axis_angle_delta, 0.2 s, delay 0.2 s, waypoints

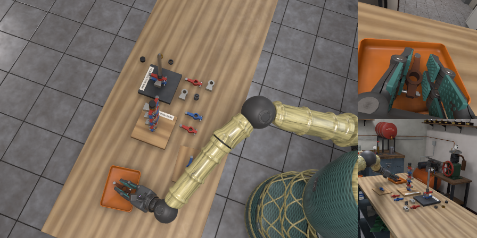R 927 288 38, 85 -15 -50, -18 -98 0, 26. Camera 689 436 1364, 9 -36 -93, -94 -35 4

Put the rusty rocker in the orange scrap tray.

position: 0.0 0.0 0.1; rotation: -0.58 -0.82 0.00 0.6; gripper: 4.7
